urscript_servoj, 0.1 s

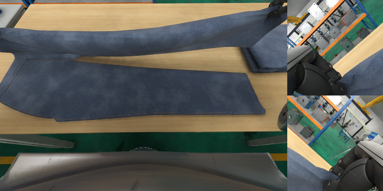R joints 46 37 12 117 39 -94 7, 565 -393 221, 37 0 -93, 93 1 37, 0, tips 16 35 125, 22 50 125, 3 46 124. L joints 24 54 23 104 55 -70 2, 547 517 168, 37 2 -93, -93 -6 -37, 0, tips 16 -35 125, 22 -50 125, 5 -49 125. Torso joints 227. Base. Head 0 63. Camera 163 0 440, 45 0 -89, 0 -100 0
servoj([0.8055, 0.6425, 0.2063, 2.0356, 0.6750, -1.6399, 0.1190]) # right
rq_move(255) # right
set_thumb([0.016, 0.035, 0.125]) # right
set_index([0.022, 0.050, 0.125]) # right
set_middle([0.003, 0.046, 0.124]) # right
servoj([0.4133, 0.9490, 0.3954, 1.8203, 0.9518, -1.2247, 0.0365]) # left
rq_move(255) # left
set_thumb([0.016, -0.035, 0.125]) # left
set_index([0.022, -0.050, 0.125]) # left
set_middle([0.005, -0.049, 0.125]) # left
set_torso([0.227])
set_base([0.000, 0.000, 0.0000])
set_head([0.0000, 1.1076])

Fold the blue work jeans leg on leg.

servoj([0.8101, 0.6420, 0.2021, 2.0229, 0.6712, -1.6328, 0.1142]) # right
set_thumb([0.019, 0.065, 0.111]) # right
set_index([0.018, 0.028, 0.114]) # right
set_middle([0.005, 0.040, 0.120]) # right
servoj([0.4221, 0.9509, 0.3860, 1.8080, 0.9526, -1.2211, 0.0316]) # left
set_thumb([0.018, -0.065, 0.111]) # left
set_index([0.018, -0.029, 0.115]) # left
set_middle([0.005, -0.040, 0.120]) # left
set_base([-0.033, 0.000, -0.0015])
